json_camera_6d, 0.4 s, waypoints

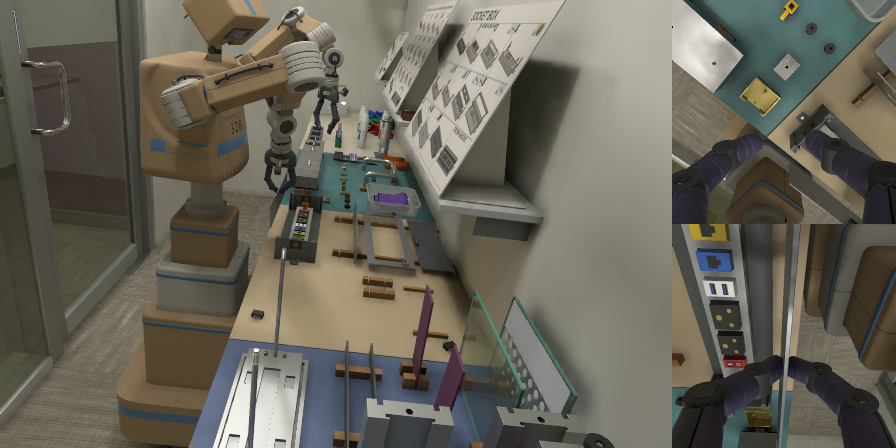R -172 -105 1395, -10 74 67, -99 -12 -2, 0, tips 0 -6 145, 0 7 146. L -40 -336 1604, -12 91 40, 69 37 -63, 32, tips 0 24 146, 0 -24 147. Base. Camera 627, 12 -91 -40
{"right": {"position": [-0.172, -0.105, 1.395], "rotation": [-0.060, 0.663, -0.746, -0.993, -0.117, -0.024], "gripper": 0.000, "thumb": [0.000, -0.006, 0.145], "index": [0.000, 0.007, 0.146]}, "left": {"position": [-0.040, -0.336, 1.604], "rotation": [0.717, -0.198, 0.669, 0.687, 0.370, -0.626], "gripper": 0.032, "thumb": [0.000, 0.024, 0.146], "index": [0.000, -0.024, 0.147]}, "base": [0.000, 0.000, 0.000]}

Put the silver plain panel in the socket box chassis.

{"right": {"position": [-0.151, -0.095, 1.398], "rotation": [-0.061, 0.664, -0.745, -0.988, -0.145, -0.049], "gripper": 0.000, "thumb": [0.000, 0.019, 0.130], "index": [0.000, -0.029, 0.121]}, "left": {"position": [-0.040, -0.337, 1.603], "rotation": [0.716, -0.196, 0.670, 0.686, 0.375, -0.623], "gripper": 0.032, "thumb": [0.000, 0.024, 0.146], "index": [0.000, -0.024, 0.147]}, "base": [0.000, 0.001, 0.000]}
